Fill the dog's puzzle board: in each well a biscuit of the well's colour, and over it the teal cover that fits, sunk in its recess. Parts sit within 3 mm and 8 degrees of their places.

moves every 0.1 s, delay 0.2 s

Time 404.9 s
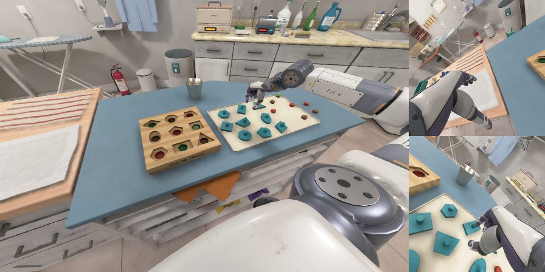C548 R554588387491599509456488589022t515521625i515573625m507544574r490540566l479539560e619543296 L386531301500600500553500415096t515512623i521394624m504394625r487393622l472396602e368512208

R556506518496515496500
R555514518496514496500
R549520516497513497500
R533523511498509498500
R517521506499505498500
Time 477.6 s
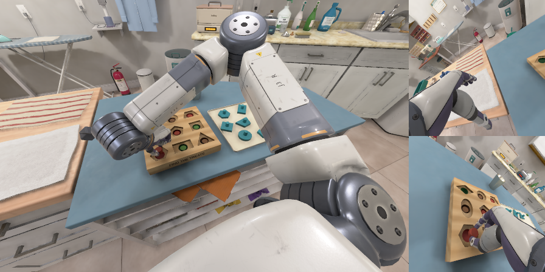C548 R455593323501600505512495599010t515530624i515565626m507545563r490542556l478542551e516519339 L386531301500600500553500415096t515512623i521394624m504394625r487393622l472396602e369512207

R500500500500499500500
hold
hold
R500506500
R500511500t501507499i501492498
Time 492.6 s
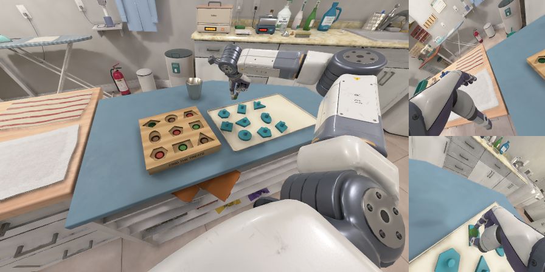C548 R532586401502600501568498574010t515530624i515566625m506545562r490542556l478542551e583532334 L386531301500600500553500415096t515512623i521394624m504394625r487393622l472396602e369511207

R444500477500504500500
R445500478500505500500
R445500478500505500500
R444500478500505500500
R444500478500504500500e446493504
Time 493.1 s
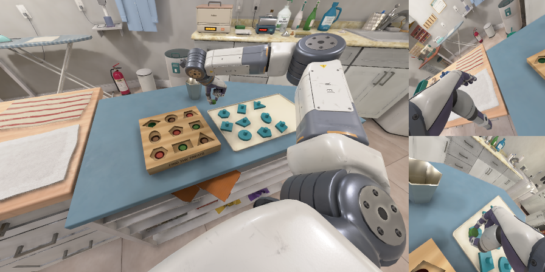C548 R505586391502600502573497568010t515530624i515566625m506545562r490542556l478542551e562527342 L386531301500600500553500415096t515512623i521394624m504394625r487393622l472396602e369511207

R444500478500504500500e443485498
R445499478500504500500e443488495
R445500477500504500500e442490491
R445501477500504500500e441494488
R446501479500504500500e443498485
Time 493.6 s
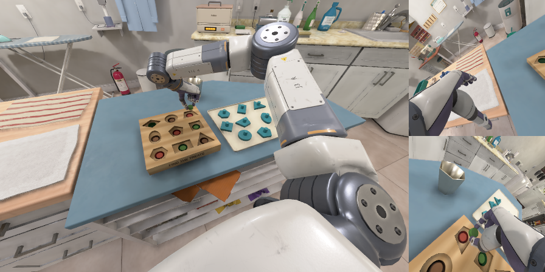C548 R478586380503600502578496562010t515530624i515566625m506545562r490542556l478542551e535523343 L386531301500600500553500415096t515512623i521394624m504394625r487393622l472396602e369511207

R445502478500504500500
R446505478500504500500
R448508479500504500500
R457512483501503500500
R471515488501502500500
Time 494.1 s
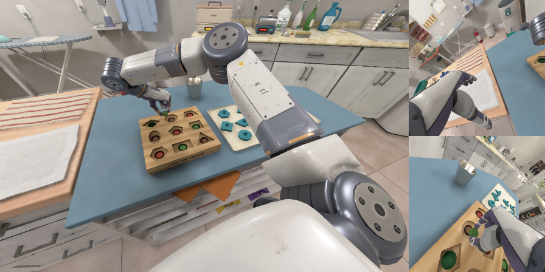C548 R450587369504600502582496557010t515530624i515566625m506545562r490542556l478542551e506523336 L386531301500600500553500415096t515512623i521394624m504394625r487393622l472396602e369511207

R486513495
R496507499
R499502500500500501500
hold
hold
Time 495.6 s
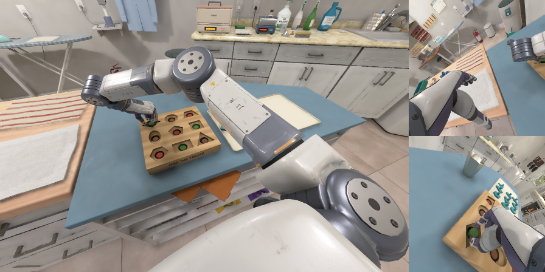C548 R437597364504600502584496554013t515528624i515568625m506545562r490542556l478542551e492532331 L386531301500600500553500415096t515512623i521394624m504394625r487393622l472396602e369511207

hold
R500497500t500498500m500499504r500500503l501498502
Rm500498507r500499504l500499502
Rm500499508r500497504l500499504
Rm500500507r500499505l500499503
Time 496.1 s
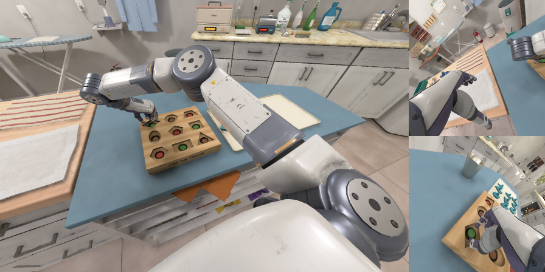C548 R437595364504600502584496554017t515525624i515570625m506545563r490542557l478542551e492531331 L386531301500600500553500415096t515512623i521394624m504394625r487393622l472396602e369511207

R501499501502500496500m500500502l501497504
R503496502506500490500m500500502r500500504l501498503e488509494
R506497503510500485500m500500502r500500502l501499504e485514492
R510501505511500483500r500500502e484511490
R511504506509500486500m500500502r500500502e487506491
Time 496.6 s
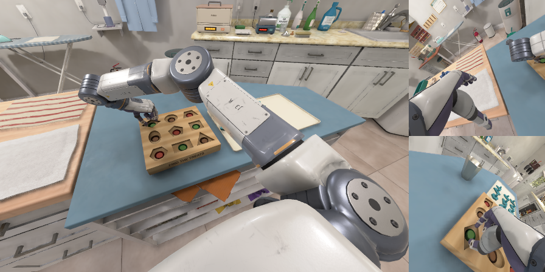C548 R438594365509599505584489554018t515524624i515570625m506543571r490541563l479539557e490532329 L386531301500600500553500415096t515512623i521394624m504394625r487393622l472396602e369511207

R508503504505500492500e492502495
R504503502502501497500
R501505501
R499505500
R497503500
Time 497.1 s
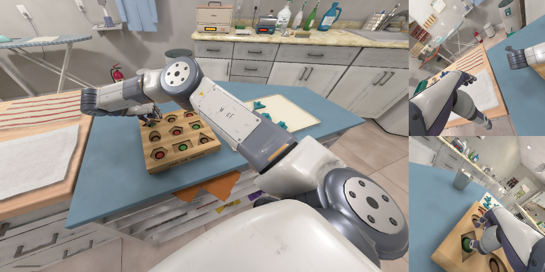C548 R442595367527595517580468551018t515524624i515570625m507543574r490540566l479539560e486536327 L386531301500600500553500415096t515512623i521394624m504394625r487393622l472396602e369512207

R497501500
R498501500
R499499500t500498500
R499494500
R500489496
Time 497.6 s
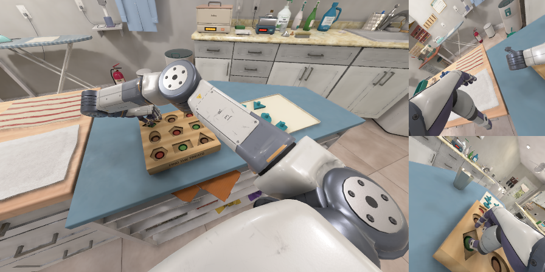C548 R441596367527595517580468550016t515525624i515570625m507543574r490540566l479539560e484537326 L386531301500600500553500415096t515512623i521394624m504394625r487393622l472396602e369512207

R501485489e501480496
R502487487
R502492492
R501498497500500500500
hold
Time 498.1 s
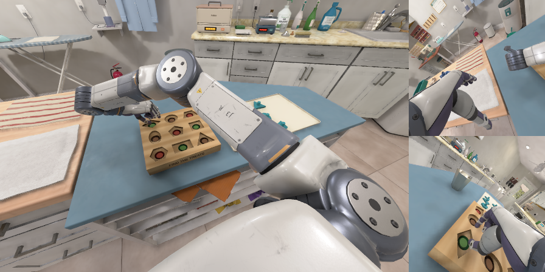C548 R441591364527595517580468550018t515523624i515570625m507543574r490540566l479539560e485531325 L386531301500600500553500415096t515512623i521394624m504394625r487393622l472396602e369512207

hold
hold
R500500500
R501496500
R502489501
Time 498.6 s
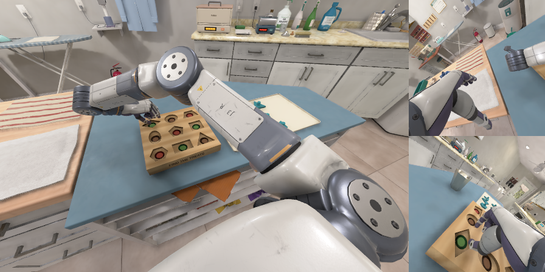C548 R442591363527595517580468550018t515523624i515570625m507543574r490540566l479539560e485530325 L386531301500600500553500415096t515512623i521394624m504394625r487393622l472396602e369511207

R514487502499497501500t500502500i500498500
R533491503497493502500t500507499i500493499m500500498r500500498l500501498
R551496503495489504500t500502500i500498500m500501500r500500499l500501500
R559498504494488504500t500505499i500494499m500500499r500500499l500500499
R560499504494487504500t500498501i500502501m500500502r500500501l500500501
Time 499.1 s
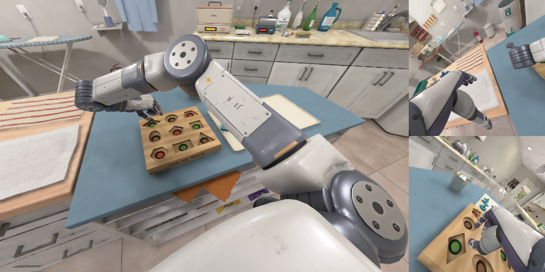C548 R447587364526595517578469554015t515525624i515568625m507543574r490540566l479539559e493525329 L386531301500600500553500415096t515512623i521394624m504394625r487393622l472396602e369512207

R559500503494487504500i500502500
R559500503494487504500
R559500503494487504500
R559500503495488504500
R559500503495488504500
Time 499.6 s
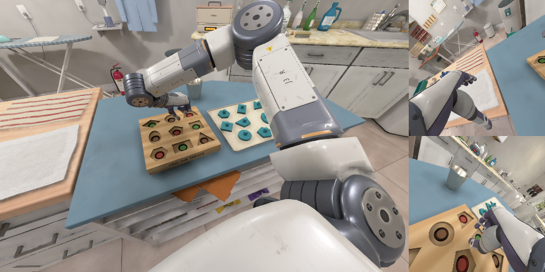C548 R476587365515598512566481573015t515525625i515567625m507543575r490540566l479539559e528514339 L386531301500600500553500415096t515512623i521394624m504394625r487393622l472396602e369512207

R560501504494487504500
R559503504494487504500
R558506503495488504500e584535480
R555511503495489504500e579547476
R546514503496490503500e562550476
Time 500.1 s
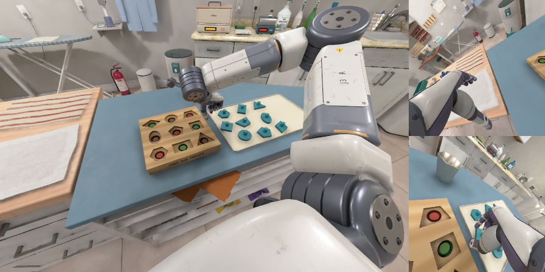C548 R504587366505600505549493587015t515525625i515568625m507543575r490540566l479539559e569517336 L386531301500600500553500415096t515512623i521394624m504394625r487393622l472396602e369512207

R530516503497494502500e539535482
R514514501499497501500
R504507501
hold
R500500500
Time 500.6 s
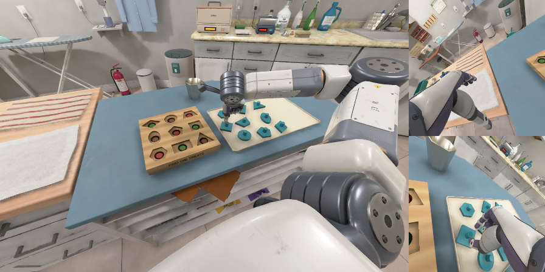C548 R523594367500600500537500593015t515525625i515568625m507543575r490540566l479539559e594536327 L386531301500600500553500415096t515512623i521394624m504394625r487393622l472396602e368512207

hold
hold
hold
R499507500
R499513500t500506500i500496501
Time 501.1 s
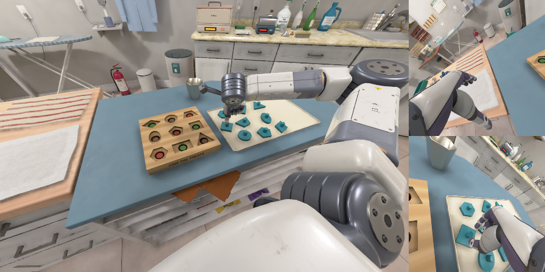C548 R523594367500600500537500593015t515525625i515568625m507543575r490540566l479539559e595536327 L386531301500600500553500415096t515512623i521394624m504394625r487393622l472396602e368512207

R500518500
R500516500t500506500i500495500e500510502
R500511500t500506500i501493500
Rt500505500i501493500
Rt500503500i501494500
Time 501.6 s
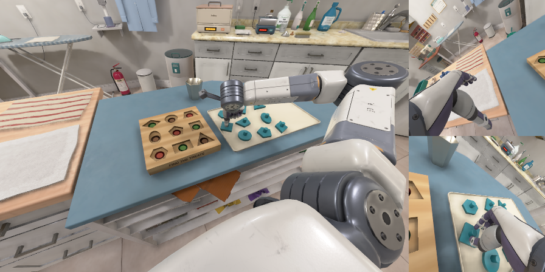C548 R523600367500600500537500593008t515531625i515564626m507543575r490540566l479539559e595538327 L386531301500600500553500415096t515512623i521394624m504394625r487393622l472396602e369512207

Rt500504498i500495498m500500499
Rt501508497i501492496m500500497r500500497l500500497
Ri501492497l501500497
Rt501510498i501491498m500500497r500500497
R500495500m500500497r500500497l501501498
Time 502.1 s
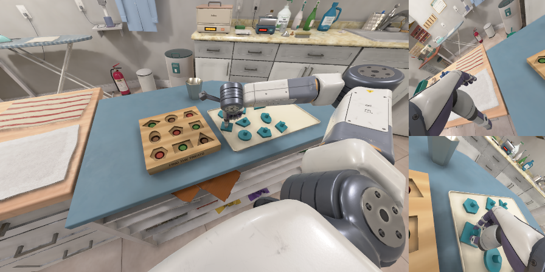C548 R523601367500600500537500593004t515533625i516560626m507543574r490540565l479539559e595539328 L386531301500600500553500415096t515512623i521394624m504394625r487393622l472396602e369512207

R500487500m500500497l500500498
R496475499500498500500
R488463498500494500500m500500497r500500497l500500498
R478461496500488499500
R469470494500483499500
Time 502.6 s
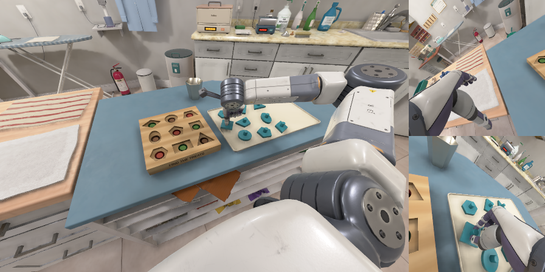C548 R523596367500600500536500593004t515533625i515561626m507543569r490540561l479540555e595538327 L386531301500600500553500415096t515512623i521394624m504394625r487393622l472396602e369512207

R463483494500481500500m500500497r500501499l500501499e483484509
R462492494500480500500
R462497494500480500500
R462500493499479500500i502490497m500501499r499501499l500501499
R462503494499480501500
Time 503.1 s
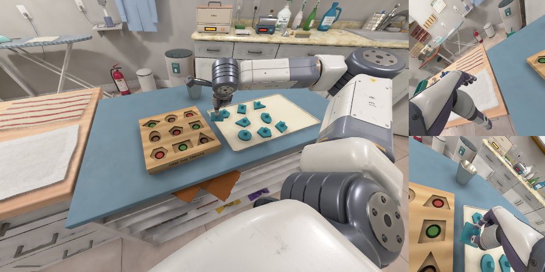C548 R508584365501600500510500599004t515533625i515561626m507544565r490541558l479541553e588531331 L386531301500600500553500415096t515512623i521394624m504394625r487393622l472396602e369511207

R464507494500481501500
R469511495500484501500
R479514496500488500500
R489513498500494500500e492500504
hold
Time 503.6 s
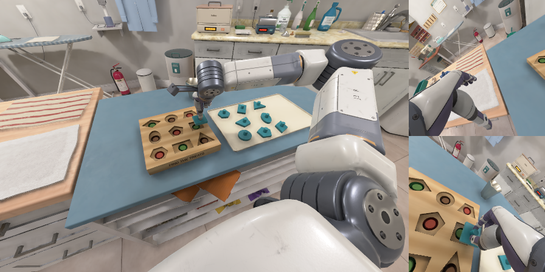C548 R490586362501600500478500597004t515533625i516560626m507545564r490542558l478542552e579529336 L386531301500600500553500415096t515512623i521394624m504394625r487393622l472396602e369511207

R499501500500499501500
hold
hold
R501503500500502500500
R501506500500503500500t501507498i501493498
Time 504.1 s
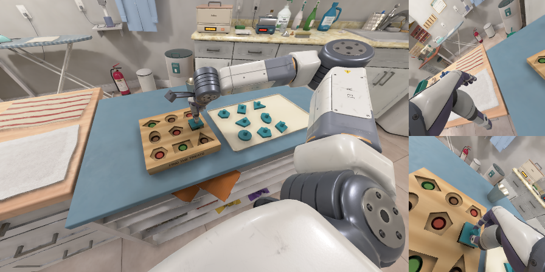C548 R487589361500600500472500596004t515533625i516560626m507545564r490542558l478542552e577529337 L386531301500600500553500415096t515512623i521394624m504394625r487393622l472396602e369512207

R500510500t500502499i500498499
R500511500t500499500i500501500
R500509500t500497500i500503500
R500505500t500495500i499505500
Rt500492499i499508499m500501503r500500503l500499502
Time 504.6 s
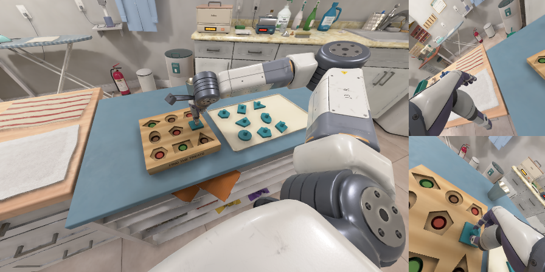C548 R487592361500600500474500597006t515532625i516561626m507545564r490542558l478542552e576530338 L386531301500600500553500415096t515512623i521394624m504394625r487393622l472396602e369512207

Rt500495499i499506499m499501504r500500504l501497503
Ri500503500m499500505r500499503l500499503
Rm500498506r500500502
Ri500499500m500498504r500500502l500500502
R500495500m500499504r500500502
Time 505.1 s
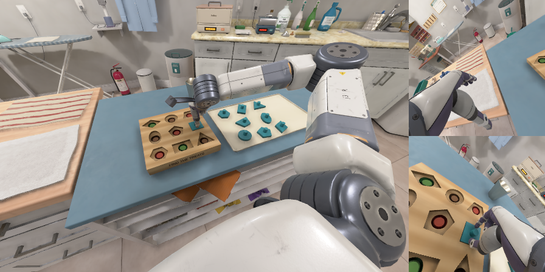C548 R487594361500600500474500597017t515525624i515569625m506545568r490541561l478539555e576531338 L386531301500600500553500415096t515512623i521394624m504394625r487393622l472396602e369512207

R500486500r500500502
R508480507r500500502l501500502
R523478519r500500502
R537483531m500500501
R544490538500501500500r500499501l500500501e537511480
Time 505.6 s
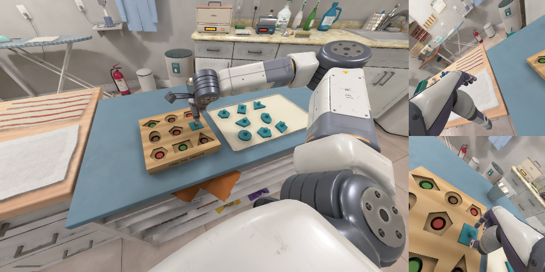C548 R488589362500600500474500597016t515525624i515568626m506543573r490541564l478539557e578530337 L386531301500600500553500415096t515512623i521394624m504394625r487393622l472396602e369512207

R547497539r500499501l500500501
R546501540
R544507538
R542515536
R534521529
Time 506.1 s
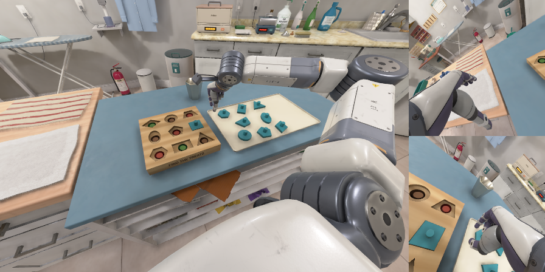C548 R508585379500600499475501597015t515525624i515568626m506543574r490540566l478539559e594536328 L386531301500600500553500415096t515512623i521394624m504394625r487393622l472396602e369511207

R521523518
R508518508
R502509502
hold
hold
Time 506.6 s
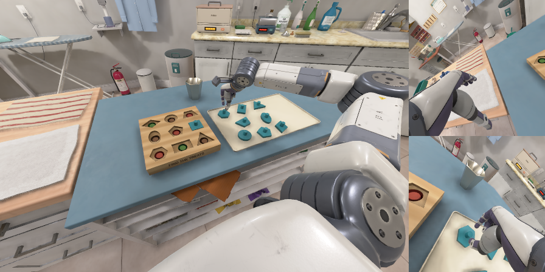C548 R522594391500600499475501597016t515525624i515568626m506543574r490540566l478539559e599542323 L386531301500600500553500415096t515512623i521394624m504394625r487393622l472396602e368511207

hold
R499506500
R499513500t500504501i500495500
R499518500
R500517500t500504500i500494500
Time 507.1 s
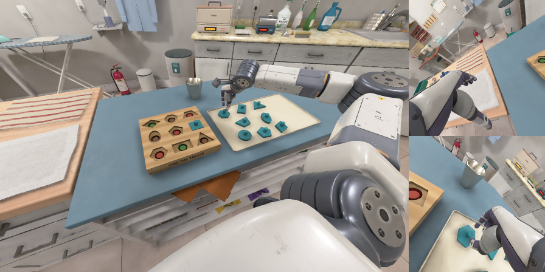C548 R522595391500600500475500597016t515525624i515568626m506543574r490540566l478539559e600542323 L386531301500600500553500415096t515512623i521394624m504394625r487393622l472396602e369511207

R500510500t500505500i500494500
Rt500505500i500494500
R500500500t500505500i501494500
Rt500502499i500497499
Rt500506498i501493498m500500498r500500499l501500499
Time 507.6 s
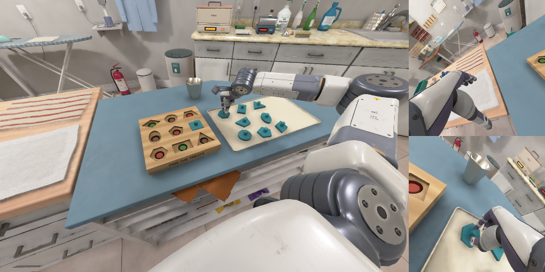C548 R522601391500600500475500597006t515531625i515561626m506543574r490540566l478539559e599543324 L386531301500600500553500415096t515512623i521394624m504394625r487393622l472396602e369511207

Rt500508497i501492497m500500497r500500497l501500497
Rt501509498i502492498
R500495500m500500497r500500497
R500487500i501492498m500500497r500500497l500500498
R497475497m500500497l500500498e500492499
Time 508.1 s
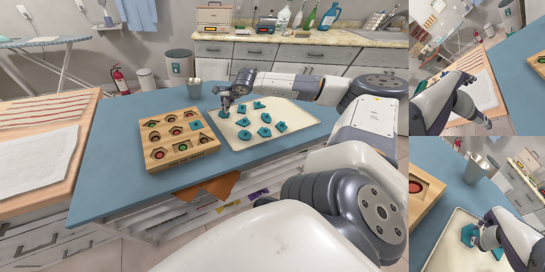C548 R522601391500600500475500597004t515532624i516559626m506543572r490540563l479540557e599543324 L386531301500600500553500415096t515512623i521394624m504394625r487393622l472396602e369511207

R491463490500499500500m500500497r500500497l500501498
R481459481500498500500
R472465471500497500500m500500497r500501498l500501498
R464477464500496500500
R461486461500495500500
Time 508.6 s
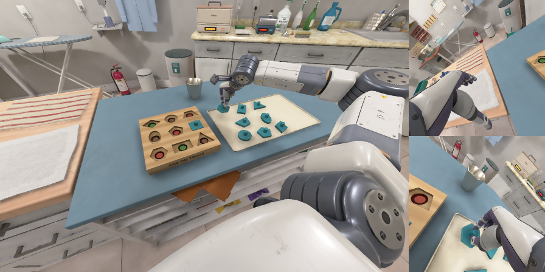C548 R519588387500600500474500596004t515532625i516559626m506544568r490540560l479540554e599540324 L386531301500600500553500415096t515512623i521394624m504394625r487393622l472396602e368512207

R459493459500494500500m500501498r500501499e481482512
R459497459500495500500
R459499459500495500500
R459500459499495500500
R458500458499494500500
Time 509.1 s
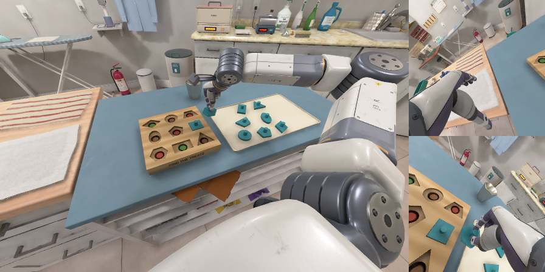C548 R500581369500600501466499594005t515532625i516559626m507544565r490541558l478541553e591532329 L386531301500600500553500415096t515512623i521394624m504394625r487393622l472396602e369511207

R459500459499495500500e460480515
R459500458500495500500e456478514
R459500458500495500500e452479512
R458501458500494500500e449482511
R458504458499495500500e447485509
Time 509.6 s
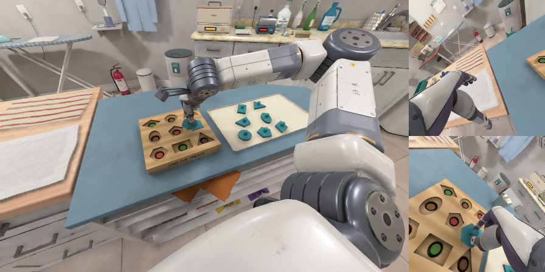C548 R480581348500600500458500591005t515532625i516559626m507545564r490541558l478541553e573523337 L386531301500600500553500415096t515512623i521394624m504394625r487393622l472396602e369511207

R460507460499495500500e445488506
R462512462500495500500e445494504
R469516469500496501500e453499502
R480519480
R491515491500499501500
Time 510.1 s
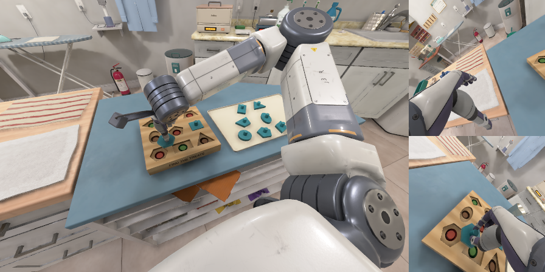C548 R460584329501600500450500587005t515532625i516559626m507545564r490541558l478541553e546516341 L386531301500600500553500415096t515512623i521394624m504394625r487393622l472396602e369512207

hold
hold
hold
Rt502508498r500501499
R499500500
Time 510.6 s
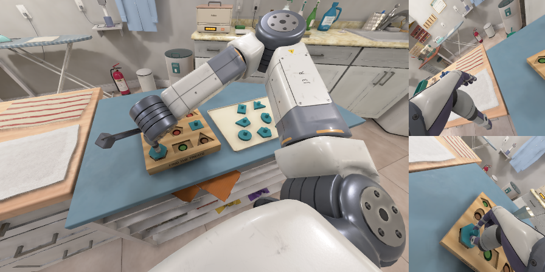C548 R454589323500600501449499586005t515532625i516559626m507545564r490541558l478541553e537518342 L386531301500600500553500415096t515512623i521394624m504394625r487393622l472396602e369511207

R500503500500502500500
R500506500500504500500t502506498i501494498
R500510499t500502499i500498499
R500511500t500499500i500501500
R500509500t499497500i499503500
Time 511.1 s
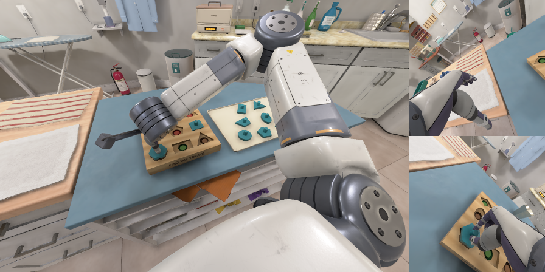C548 R454590323500600500451499587005t516532625i516559626m507545564r490542557l478541552e536518342 L386531301500600500553500415096t515512623i521394624m504394625r487393622l472396602e369511207

R500505500t500495500i500505500
Rt500492500i500510499m500501503r500500503l500499502
Rt500496500i500507500m500501504r500500504l501498503
Rt500499500m500499507r500499503l501499505
Ri499500500m500499504r500500502
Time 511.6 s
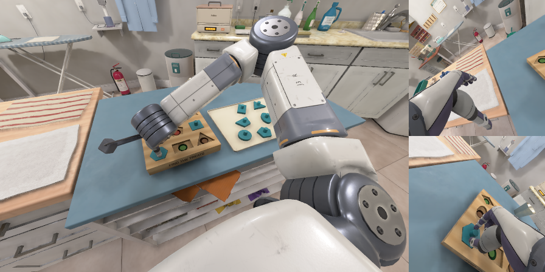C548 R454594323500600501452499587013t515526625i515565626m507545565r490542558l478541553e534520343 L386531301500600500553500415096t515512623i521394624m504394625r487393622l472396602e369511207

Rr500500502l500500503
R500495500m500500502r500500502
R500487500i500499500l500500502
R510480504500501500500r500500502
R527479509500502500500m499500502
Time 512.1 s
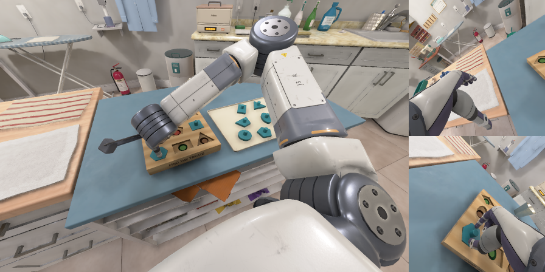C548 R454593323500600501452500587016t515525625i515569626m507544571r490542563l479539558e535520342 L386531301500600500553500415096t515512623i521394624m504394625r487393622l472396602e369511207

R544483515500503500500
R554490518500503500500r500499501e565503494
R557496520500504500500m500500501e569509491
R556498520500504500500e570516486
R555499519500504499500r500499501e571521482
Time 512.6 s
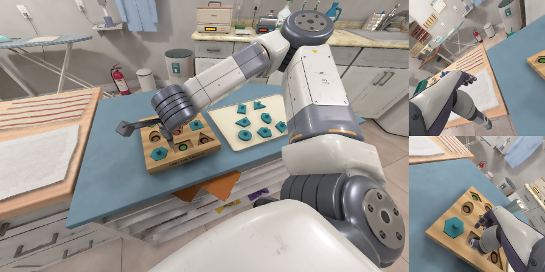C548 R469585328500600501455499589016t515525625i515568626m506544573r490542565l479539560e554518341 L386531301500600500553500415096t515512623i521394624m504394625r487393622l472396602e369512207

R556500519500504499500
R556500520500504499500
R556500522499504499500
R556500522499504499500
R556500520500504500500
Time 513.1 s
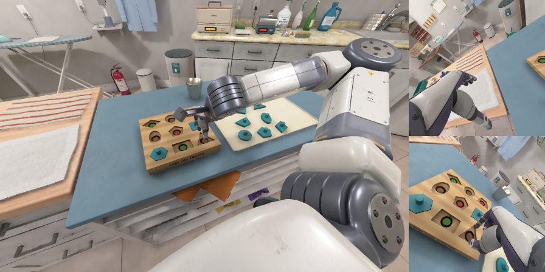C548 R496584337500600501461499592016t515525625i515568626m506544574r490540566l479539560e589530330 L386531301500600500553500415096t515512623i521394624m504394625r487393622l472396602e369512207

R556502518501504500500
R556504517500504500500
R555509518500504499500e528546450
R552515518500503499500
R541520515500502499500
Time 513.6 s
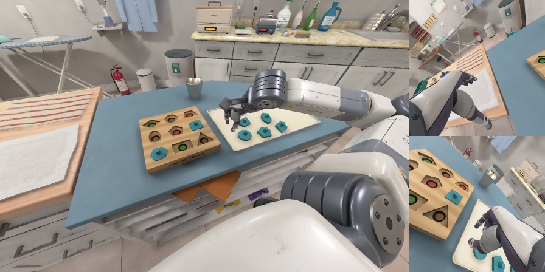C548 R524585347500600500467500594016t515525625i515568626m506544574r490540566l479539560e613552307 L386531301500600500553500415096t515512623i521394624m504394625r487393622l472396602e369512207

R526521509500502500500
R511516504
R503509501
hold
hold
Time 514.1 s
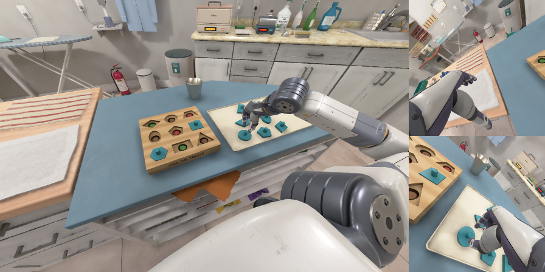C548 R541594352500600500470500596016t515525625i515568626m506544574r490540566l479539560e619565290 L386531301500600500553500415096t515512623i521394624m504394625r487393622l472396602e368512207

hold
R499506500
R499513500t500505500i500494500e499504498
R499517499
R500516500t500505500i501493500
R500511500t500505500i501493500
